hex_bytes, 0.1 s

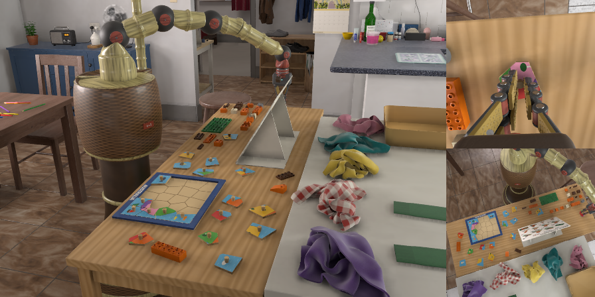R 286 696 2244, 0 100 0, 95 0 -31, 9. Base. Camera 725, -1 38 92, 100 3 0

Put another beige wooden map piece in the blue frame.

7FD7FA765800800800FFF800800800
